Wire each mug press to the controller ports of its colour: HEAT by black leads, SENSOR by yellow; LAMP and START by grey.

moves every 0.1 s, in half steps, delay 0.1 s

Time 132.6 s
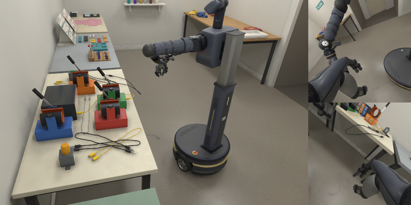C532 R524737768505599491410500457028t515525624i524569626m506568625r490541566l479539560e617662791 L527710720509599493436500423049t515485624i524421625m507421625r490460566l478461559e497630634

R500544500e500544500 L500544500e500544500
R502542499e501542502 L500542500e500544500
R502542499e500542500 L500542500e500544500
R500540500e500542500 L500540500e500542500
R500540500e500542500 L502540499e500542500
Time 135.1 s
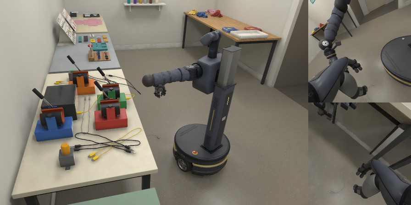C532 R524794768505599491410500457028t515525624i524569626m506568625r490541566l479539560e617719791 L527766720509599493436500423049t515485624i524421625m507421625r490460566l478461559e497687634

R500540500e500542500 L500540500e500542500
R500540500e501540502 L500540500e500542500
R500536500e502540504 L500536500e499542498
R501532502e502536506 L500530500e501540497
R501524502e502528504 L500524500e501530497
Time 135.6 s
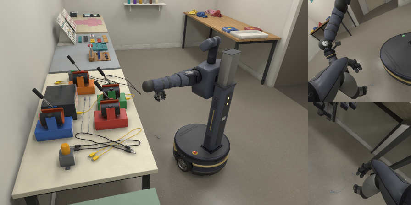C532 R524804768505599491410500457028t515525624i524569626m506568625r490541566l479539560e617730791 L527777720509599493436500423049t515485624i524421625m507421625r490460566l478461559e497698634

R502518499e501520502 L500518500e500520500
R502512499 L500512500e500512500
hold
R500502500
hold
hold
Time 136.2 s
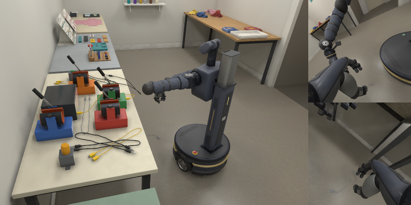C532 R524807768505599491410500457028t515525624i524569626m506568625r490541566l479539560e618735792 L527780720509599493436500423049t515485624i524421625m507421625r490460566l478461559e497703633

R500502500 L502502499
R500506500e500506500 L502508499e500506500
R500514500e500514500 L500514500e500514500
R500522500e500522500 L498520501e500522500
R500528500e500528500 L500526500e500528500
R500534500e500534500 L502534499e500534500
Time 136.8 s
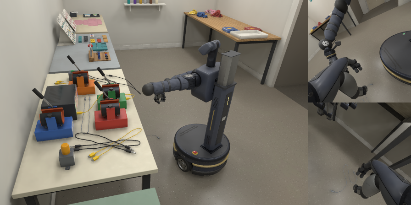C532 R524810768505599491410500457028t515525624i524569626m506568625r490541566l479539560e618737792 L527783720508599493436500423049t515485624i524421625m507421625r490460566l478461559e497706634

R500540500e500540500 L500540500e500538500
R500546500e500544500 L500546500e499544503
R500550500e499548498 L501552502e499548503
R500552500e500550496 L501554502e499548503
R500550500e500548496 L500548500e499544503
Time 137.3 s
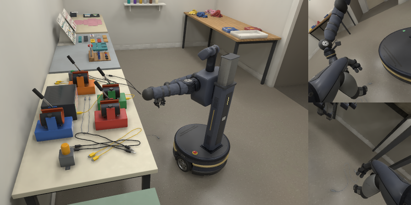C532 R524822768505599491410500457028t515525624i524569626m506568625r490541566l479539560e617749791 L528795720509599493436500423049t515485624i524421625m507421625r490460566l478461559e497717634

R500544500e500542500 L500542500e500542500
R500542500e500542500 L500544500e500544500
R500540500e500542500 L500540500e500542500
R500540500e500542500 L500540500e500542500
R500542500e500542500 L502542499e500542500
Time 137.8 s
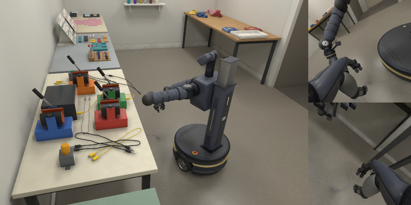C532 R524834768505599491410500457028t515525624i524569626m506568625r490541566l479539560e617761791 L527807720508599493436500423049t515485624i524421625m507421625r490460566l478461559e497728634

R500542500e501542502 L500542500e500542500
R500542500e501542502 L500542500e500544500
R500544500e500544500 L500544500e500546500
R500542500e500544500 L500542500e500544500
R500544500e500544500 L500544500e500544500
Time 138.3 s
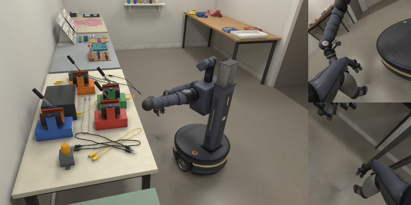C532 R524846768505599491410500457028t515525624i524569626m506568625r490541566l479539560e617772791 L527818720509599493436500423049t515485624i524421625m507421625r490460566l478461559e497740634

R500546500e500544500 L502546499e500544500
R500544500e500544500 L500544500e500544500
R500542500e500544500 L500542500e500544500
R500542500e500544500 L500542500e500544500
R502544499e500544500 L500544500e500544500
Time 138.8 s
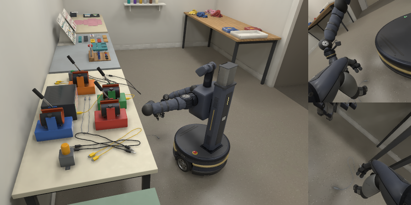C532 R524858768505599491410500457028t515525624i524569626m506568625r490541566l479539560e617784791 L527830720509599493436500423049t515485624i524421625m507421625r490460566l478461559e497752634

R500542500e500542500 L500542500e500542500
R500542500e500542500 L500542500e500542500
R500540500e500542500 L500540500e500542500
R500542500e500542500 L500542500e500542500
R500544500e500542500 L500544500e500542500
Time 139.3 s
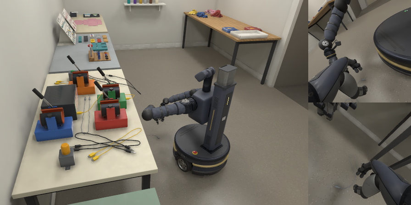C532 R524869768505599491410500457028t515525624i524569626m506568625r490541566l479539560e617796791 L527842720509599493436500423049t515485624i524421625m507421625r490460566l478461559e497764634

R500544500e500544500 L500544500e500544500
R500540500e501542502 L500540500e500544500
R500542500e501544502 L500542500e500544500
R500546500e500546500 L500546500e500546500
R500546500e500546500 L500546500e500546500
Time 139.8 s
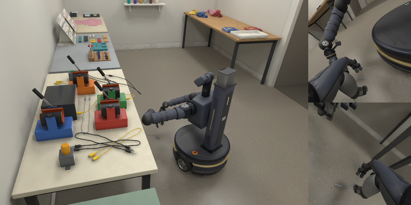C532 R524881768505599491410500457028t515525624i524569626m506568625r490541566l479539560e617808791 L527854720509599493436500423049t515485624i524421625m507421625r490460566l478461559e497775634

R500546500e500546500 L500546500e500546500
R500546500e500546500 L500546500e500546500
R500546500e502546499 L500546500e500546500
R500542500e501544502 L500540500e500544500
R500536500e502540504 L502536499e501542497
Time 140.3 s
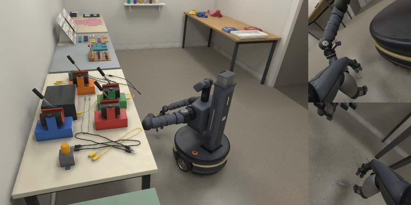C532 R524894768505599491410500457028t515525624i524569626m506568625r490541566l479539560e617820791 L527866720509599493436500423049t515485624i524421625m507421625r490460566l478461559e497788634

R500528500e502534506 L502530499e501538497
R501522502e502524504 L500522500e501528497
R501516502e500516500 L498514501e500516500
L500508500
R501504497 L500504500
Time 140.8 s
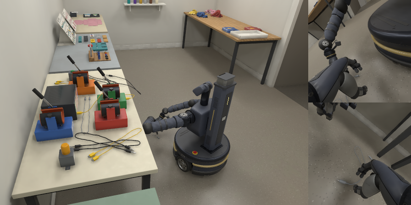C532 R524901768505599491410500457028t515525624i524569626m506568625r490541566l479539560e618828792 L527874720509599493436500423049t515485624i524421625m507421625r490460566l478461559e497796634

hold
hold
hold
R504518494499494503500
R507534486498488505500
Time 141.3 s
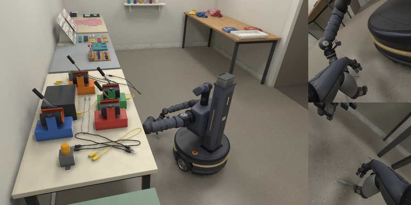C532 R525902768504599490410499455028t515525624i524569626m506568625r490541566l479539560e618829791 L527874720508599493436500423049t515485624i524421625m507421625r490460566l478461559e497796634

R508548479496484506500
R508554477496482506500
R509560476498484505500
R507558482498488505500
R505552487497492503500
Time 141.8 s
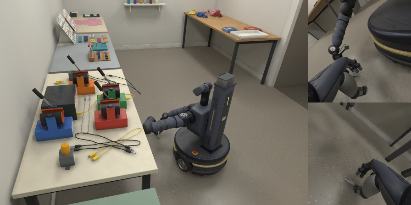C532 R527917762501599488418494443028t515525624i524569626m506568625r490541566l479539560e617839782 L527874720508599493436500423049t515485624i524421625m507421625r490460566l478461559e497796634

R504544494
R502530499
R500518500
R498510501
R499508498t500504500i500495500m500496500
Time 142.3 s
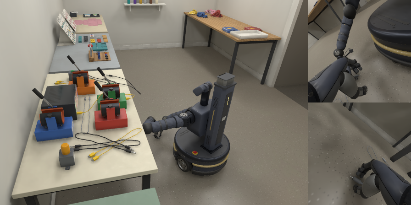C532 R527924761500599487419493442028t515525624i524569626m506568625r490541566l479539560e615842777 L527874720508599493436500423049t515485624i524421625m507421625r490460566l478461559e497796634

R500508500i500494500m500495500
Ri500494500m500495500
R502510499t499505500i500494500m500495500
Rt499505500i500494500m500495500
Rt499506500i500494500m500495500
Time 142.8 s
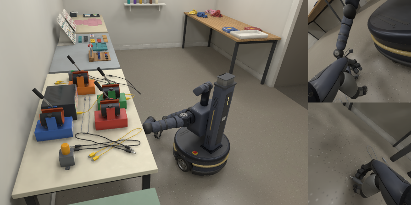C532 R527924761501599488419493442020t516525625i524560626m506561625r490541566l479539560e614842776 L527874720508599493436500423049t515485624i524421625m507421625r490460566l478461559e497796634

Rt499507500i500493500m500495500
Rt499508499i500498499m500495500
Rt498510499m500495500
Rt498511499m500495500
Ri500501500m500499500
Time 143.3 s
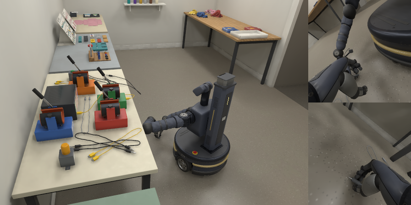C532 R527924762501599488419494442014t517526626i524556625m506554626r490541566l479539560e614842776 L527874720508599493436500423049t515485624i524421625m507421625r490460566l478461559e497796634

Rt498513499m500501500
Rt498514498i500501500
R503508497t498515498 L498502501t500504500i500496500m500496500
R503494497500494500500t498513497i500499500m500498499 L488510507500494500500t500506500i500495500m500495500
R504472494500488500500t499519495i499496499m500495498r500500498l500500499 L476520515500488500500
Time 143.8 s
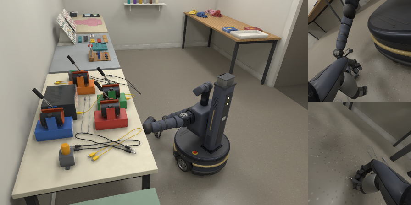C532 R527924762501599488419494442009t516532627i524557625m506555626r490541566l479539560e614842777 L527874720508599493436500423053t515487624i524419625m507419625r490460566l478461559e497796634

R509444496501482502500t501519494i498492498m499489495r500500497l500500497 L467524519500484500500
R524430494500478500500t501521492i498489496m499486493l501500497 L462526519500484500500
R539430490501478497500r500500497 L462528519500484500500
R551438487501478497500r500500497l501501497 L466528521500484500500
R555442487501476497500i498492497 L466528521501482502500
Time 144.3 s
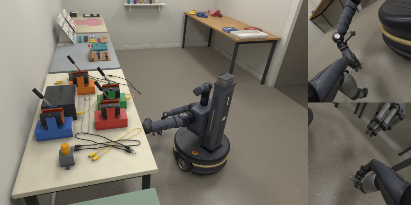C532 R534909759504599490430496428005t516535625i524555625m508555626r490541563l479539557e619836787 L518881725510599494448500414060t515491624i524416625m507416625r490460566l478461559e496799637

R557444486501476497500r500500497 L463528520501482502500
R556442484501476497500t502521493r499500497l500500498 L462528519500484500500
R556444484501476497500 L464526518500484500500
R555444485503476497500r500501497l500500498 L469522518501486502500
R551448487503478497500 L475520513501488502500
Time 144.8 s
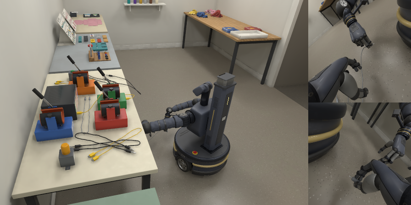C532 R549893756507600494448498415005t517535625i524555625m508555626r490540559l479540553e629828798 L508888730510599496462500407060t515491624i524416625m507416625r490460566l478461559e495802642

R540460487501484497500 L486510508
R527472493499490498500r499501499l500501499
R514486496499494498500 L498500501
hold
Rr500501499l500501499 L500500500500498500500
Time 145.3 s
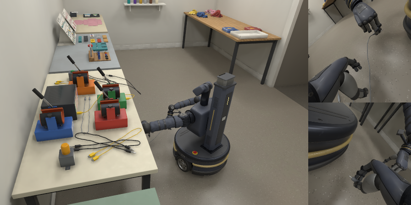C532 R557885753509599496458500409005t517535626i524555625m508555626r490542556l478541551e633823803 L506890732510599496466500406060t515491624i524416625m507416625r490460566l478461559e495803644

R500500500
hold
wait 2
Le505520491
Le509532485
Le511536484
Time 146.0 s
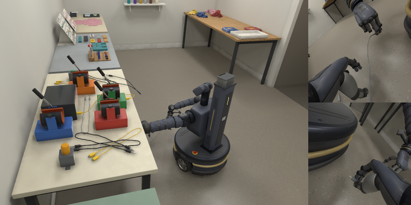C532 R557885753509599496458500409005t517535626i524555625m508555626r490543556l478542551e633823803 L506890732510599497466500406060t515491624i524416625m507416625r490460566l478461559e496804643

Le510530487
Le511532486
Rt502520493m497486493 Le512534488
Le513536490
Le515536489
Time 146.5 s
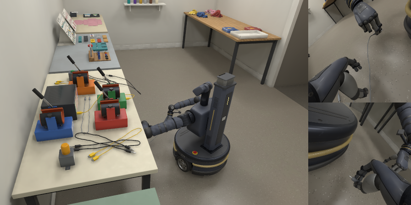C532 R557885753509599496458500409005t517534626i524555625m506554626r490543556l478542551e633823803 L506890732510599496467500406060t515491624i524416625m507416625r490460566l478461559e499815638

Rt499515494i499496498m501496498 Le516536491
Le517538493
Le519540494
Le520542496
Le523542497
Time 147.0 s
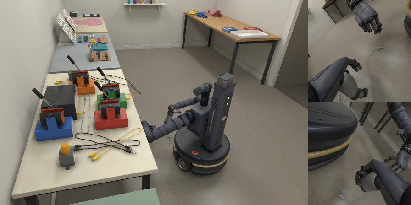C532 R557885753509599496458500409000t517545622i524554624m506545622r490543556l478542551e633823803 L506890732510599496467500406060t515491624i524416625m507416625r490460566l478461559e503823636

Le525546498
Rt499508497i499496499m500501501r500501499 Le529548501
Rt498499500i499500500m500505502r500501498l500501499 Le530550504
Rt498498501i500501501m500505503r500500501l500500501 Le534552507
Rt498498500r500499503l501499502 Le538554512
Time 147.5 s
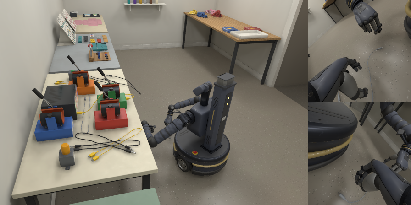C532 R557885753509599496458500409000t517545623i524555625m506546622r490543555l478542550e633823803 L506890732510599496467500406060t515491624i524416625m507416625r490460566l478461559e510836636

Ri500499500r500499504l501498503 Le539556516
Rr500499503l501499503 L498500501e542556521
Rr500499502 Le544554527
Le548552531
Rr500500501 Le551550537
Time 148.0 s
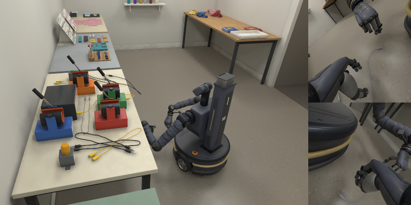C532 R557885753509599496458500409000t517543623i524555625m506549624r490542559l479541554e633823803 L506890732510599497467500406060t515491624i524416625m507416625r490460566l478461559e521851640

Rt499501500 L503500501t500502500i500497500m500497500e550546539
L517504508499494503500t500510500i500489500m500489500e543536525
L532510514499488503500t500512500i500488500m500488500e536526508
L544514520500484500500e537520499
L549518522500480500500
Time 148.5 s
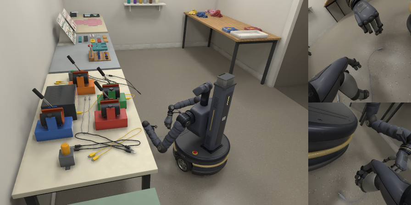C532 R557885753509599496458500409000t517544623i524555625m506550624r490542560l479541554e633823803 L509892733510599497471500404077t515499624i524407625m507407625r490460566l478461559e534861647

L548524525500480500500
L540528526500480500500
L528536529500484500500
L515544530500488500500
L511550530500492500500
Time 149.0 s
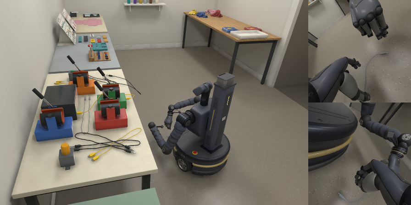C532 R557885753509599496458500409000t517544623i524555625m506550624r490542560l479541554e633823803 L520899740510599498488499401085t515503624i524404625m507404625r490460566l478461559e544867649

L507548532
L507548532
L505548533
L505548531
L506546530
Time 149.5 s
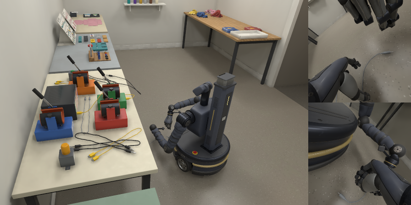C532 R557885753509599496458500409000t517544623i524555625m506550624r490542560l479541554e633823803 L522912749511599498491499400085t515503624i524404625m507404625r490460566l478461559e548869656

L505542526
L505534522e496500515
L504520514e492498506
hold
hold
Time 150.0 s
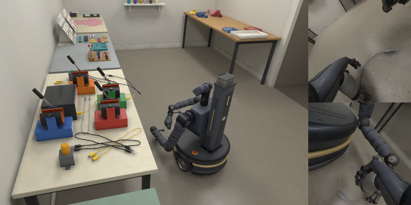C532 R557885753509599496458500409000t517544623i524555625m506550624r490542560l479541554e633823803 L524922755511599498491499400085t515503624i524404625m507404625r490460566l478461559e548869661

Lt500494500i500504500m500504500
Lt500493500i500506500m500505500
Lt500493500i500506500m500505500
Lt500493500i500506500m500505500
Lt500493500i500506500m500505500
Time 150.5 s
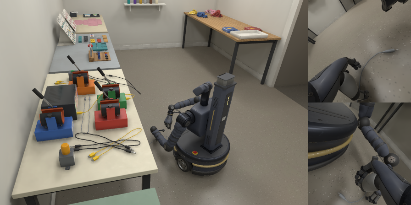C532 R557885753509599496458500409000t517544623i524555625m506550624r490542560l479541554e633823803 L524922755510599499491499400072t515496624i524410625m507409625r490460566l478461559e548869661

Lt500494500i500506500m500505500
Lt500494500i500506500m500505500
Lt500495500i500506500m500505500
Lt500495500i500505500m500505500
Lt500496500i500505500m500505500
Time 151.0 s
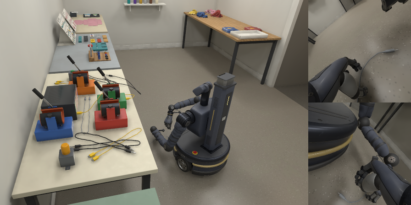C532 R557885753509599496458500409000t517544623i524555625m506550624r490542560l479541554e633823803 L524922755510599499491499400054t515487624i524419625m507416625r490460566l478461559e548869661

Lt500496500i500505500m500505500
Lt500496500i500505500m500505500
Li500505500m500505500
Lt500497500i500505500m500505500
Lt500497500i500505500m500505500
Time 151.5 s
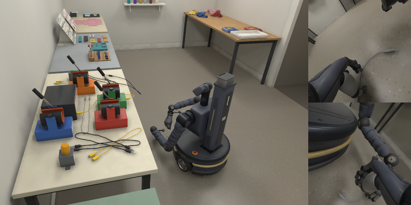C532 R557885753509599496458500409000t517544623i524555625m506550624r490542560l479541554e633823803 L524922755510599499491499400041t515482624i524427625m507424625r490460566l478461559e548869661

Lt500497500i500505500m500505500
Lt500497500i500504500m500505500
Lt500497500i500504500m500505500
Lt500497500i500505500m500505500
Lt500497500m500505500
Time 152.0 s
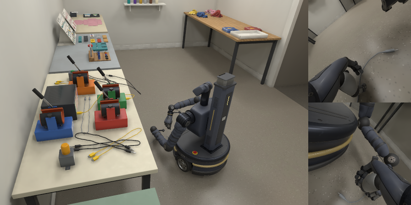C532 R557885753509599496458500409000t517544623i524555625m506550624r490542560l479541554e633823803 L524922755510599499491499400030t515478624i524434625m506432625r490460566l478461559e548869661

Lt500496500i500505500m500505500
Li500505500m500505500
Lt500496500i500505500m500505500
Lt500496500i500505500m500505500
Lt500496500i500505500m500505500
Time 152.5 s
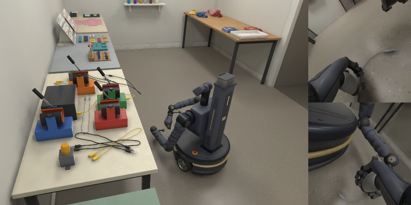C532 R557885753509599496458500409000t517544623i524555625m506550624r490542560l479541554e633823803 L524922755510599499491499400017t515473624i524441625m506440625r490460566l478461559e548869661

Lt500496500i500505500m500505500
Lt500496500i500505500m500505500
Lt500496500i500505500m500505500
Lt500496500m500505500
Lt500496501m500503500
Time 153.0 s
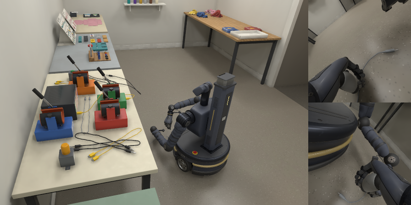C532 R557885753509599496458500409000t517544623i524555625m506550624r490542560l479541554e633823803 L524922755510599499491499400004t515467624i524448626m507447625r490460566l478461559e548869661

Lt500496501
Lt500495500
Lt500493500
Lt500495498i499501499m500502499
Lt500491497i498504498m499504498r500500498l501500499
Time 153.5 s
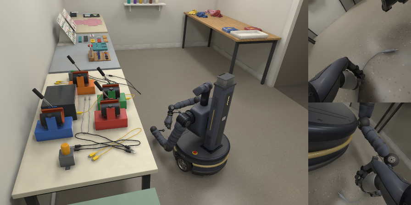C532 R557885753509599496458500409000t517544623i524555625m506550624r490542560l479541554e633823803 L524922755510599499491499400000t515460625i524450626m507449625r490460566l478461559e548869661

Lr500500497l501500497
Lt500496499i500502500m500502499r500500497
R500502500 Lm500501499r500500498
R502520506500504500500t498497501i500501500m501504501r500499501l500500501 L500496500t500502500i501496501m501495501
R503542512498508501500t498490501i500507500m501511501r500500502l500500502 L498494501t500514501i501484501m500483501r500500502l500500502
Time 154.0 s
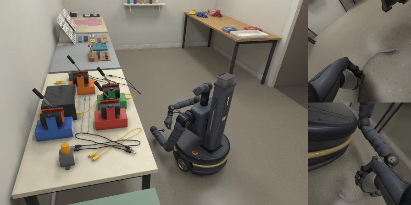C532 R557887754509599496457500410000t517543623i524555625m506550624r490541560l479541554e633824803 L524922755510599499491499400000t515459624i524450626m506449625r490460563l479460556e548869661

R505562517498512501500t498485501i501510500m501515501r500500502 L498498501500494500500t500522500i500475500m501477500
R506572519498514501500t499487501i500510500m500513500r500500502l501498503 L496502500502488499500t500521500i500478500m500478500
R507578521498516501500m500507500r500500502l501498503 L497504499502484499500i499485499r500500502l500500502
R508580523499516503500t500496500r500500502 L496500502500484500500e503502492
R507580521499512503500r500500502l500500502 L497498503500484500500i500498499e496498491
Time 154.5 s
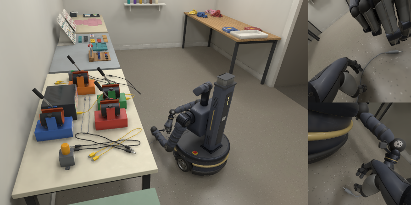C532 R558904758508599492447498415023t515528624i524566625m507566625r490541563l479539558e637831800 L523922755511599500500500400043t515482624i524424626m507424626r490460565l479461559e550870660

R504578520501508502500 L496498502501484502500e496498491
R503568512r500499501 L497500499500484500500
R502556506r500499501 L496500500500484500500e501500493
R501536502 L496498502500484500500e497500493
R501520502500500500500 L496498502500484500500e499500492
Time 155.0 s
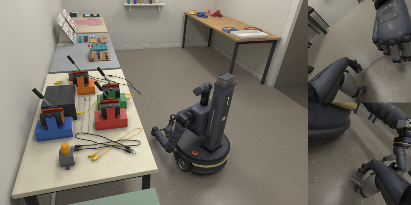C532 R559922762507599492443498418024t515527624i524567625m507566625r490540566l479539560e638840794 L522922755510599502516500401045t515483624i524423625m507423626r490460566l479461560e550870658

R498510501 L496498502500486500500
R500506500 L496498502501488502500e500500496
R500504500 L498500501500492500500
L500500500500496500500
hold
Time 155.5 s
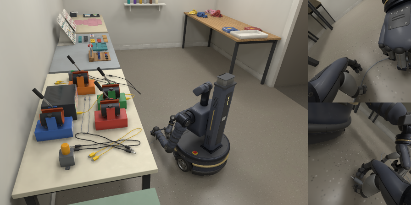C532 R559924762507599492443497418024t515527624i524567625m507566625r490540566l479539560e637842793 L521921756510599503526500403045t515483624i524423625m507423626r490460566l479461560e550870657

Rt500503500i500498500m500497500
Rt500504500i500496500m500496500
Rm500495500
Rt500504500i500496500m499495500
Rt500503500i500496500m499495500
